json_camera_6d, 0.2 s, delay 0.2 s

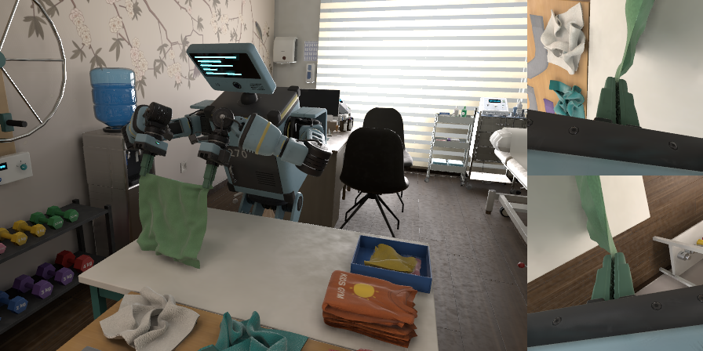R -402 -9 1282, -20 97 -13, -42 -21 -88, 2. L -173 28 1167, -23 97 -12, 40 21 89, 2. Base. Camera 1420, 2 -96 -28
{"right": {"position": [-0.402, -0.009, 1.282], "rotation": [0.884, 0.123, -0.452, -0.422, -0.208, -0.882], "gripper": 0.002}, "left": {"position": [-0.173, 0.028, 1.167], "rotation": [-0.887, -0.150, 0.436, 0.403, 0.209, 0.891], "gripper": 0.002}, "base": [0.000, 0.000, 0.000]}

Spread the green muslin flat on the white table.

{"right": {"position": [-0.380, 0.016, 1.335], "rotation": [0.883, 0.127, -0.452, -0.425, -0.192, -0.885], "gripper": 0.000}, "left": {"position": [-0.150, 0.055, 1.220], "rotation": [-0.891, -0.152, 0.428, 0.398, 0.191, 0.897], "gripper": 0.000}, "base": [0.000, 0.000, 0.000]}
